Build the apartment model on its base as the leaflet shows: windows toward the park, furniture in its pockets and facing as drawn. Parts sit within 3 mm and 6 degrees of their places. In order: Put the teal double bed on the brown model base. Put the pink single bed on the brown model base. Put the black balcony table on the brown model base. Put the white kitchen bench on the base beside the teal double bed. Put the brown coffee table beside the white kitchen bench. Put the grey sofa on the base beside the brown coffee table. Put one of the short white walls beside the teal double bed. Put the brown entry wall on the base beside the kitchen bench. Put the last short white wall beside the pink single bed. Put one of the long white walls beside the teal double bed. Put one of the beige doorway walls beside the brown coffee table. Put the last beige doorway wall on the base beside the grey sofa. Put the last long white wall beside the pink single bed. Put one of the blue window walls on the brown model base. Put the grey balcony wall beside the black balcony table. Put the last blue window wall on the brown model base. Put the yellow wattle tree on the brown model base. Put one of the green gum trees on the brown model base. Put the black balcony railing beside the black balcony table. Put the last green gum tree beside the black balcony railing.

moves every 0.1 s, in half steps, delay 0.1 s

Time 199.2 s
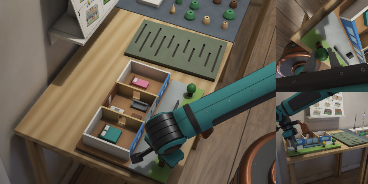C548 R536753408508595530433483572032

R502514501
R502514501
R502514501
R502510501
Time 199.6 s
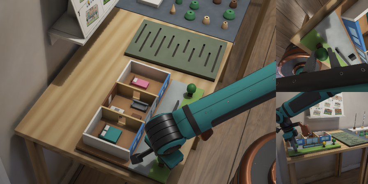C548 R536756408508595529434484573032

hold
hold
R502500501500500500514
R502500501500500500512
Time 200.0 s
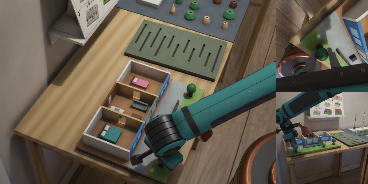C548 R536757408508595529434484573044

hold
hold
R503492503
R506476500
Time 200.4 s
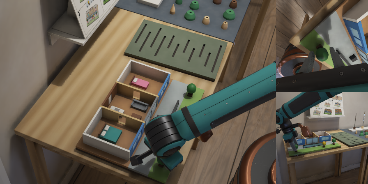C548 R536757408508595529434484573044

R508454499
R515434507499502502500
R522424524496504502500
R535430554492506503500
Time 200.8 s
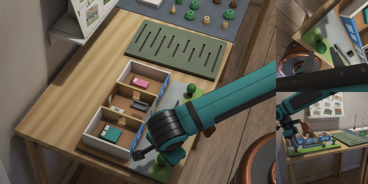C548 R538746410508596528435484574044

R551442583489510504536
R561456604486512504500
R566460614485512505500
R567464615485512505500
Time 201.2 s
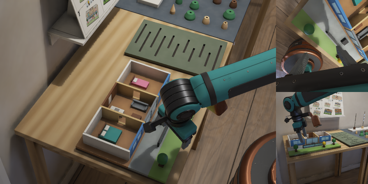C548 R548739427507598519440489579080

R569464617486512507500
R569466617486514507500
R568464618486514507500
R567464615486514507500
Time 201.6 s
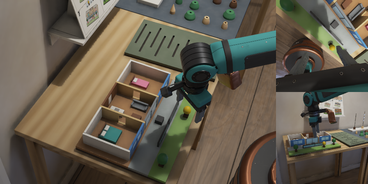C548 R558734445504599510446493584080

R564466613488512505500
R558470602488510505500
R551474588490510505500
R539480568493508505500
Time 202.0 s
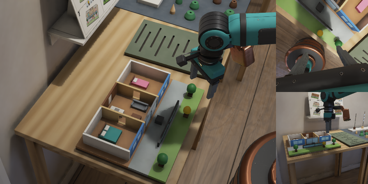C548 R567729462501600502451499587080

R528484547496506502500
R516490527499504502500
hold
hold
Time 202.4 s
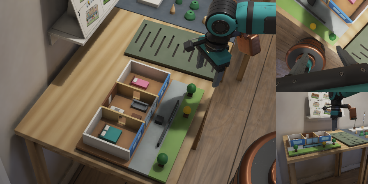C548 R571727469500600500454500589080

hold
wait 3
R501500498
hold
hold
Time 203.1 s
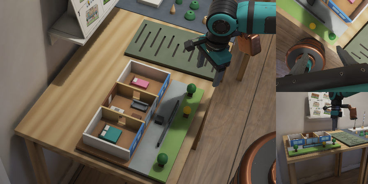C548 R571727469500600500454500589080

hold
R519498487
R538498474
R560496457
R571498450
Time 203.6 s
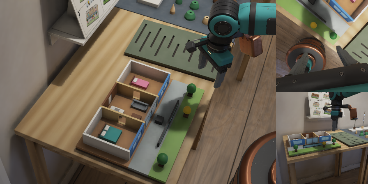C548 R576727465500600500454500589080

R565498455
R550498466
R530498481
hold
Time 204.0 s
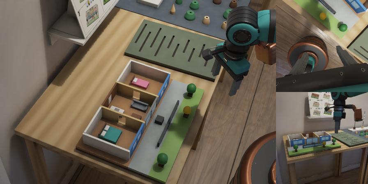C548 R585727459500600501454499589080

hold
hold
hold
hold
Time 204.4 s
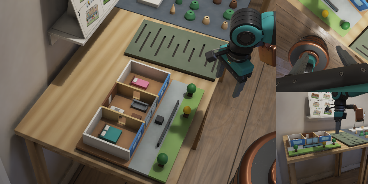C548 R585727459500600500454500589080

hold
hold
hold
hold
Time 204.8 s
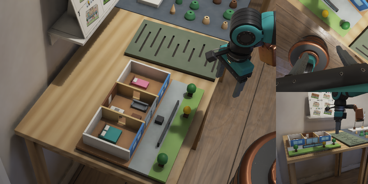C548 R585727459500600500454500589080

hold
hold
hold
hold
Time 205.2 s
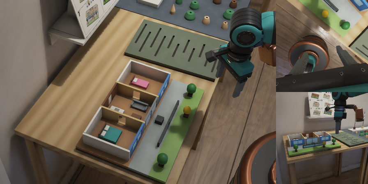C548 R585727459500600500454500589080

done
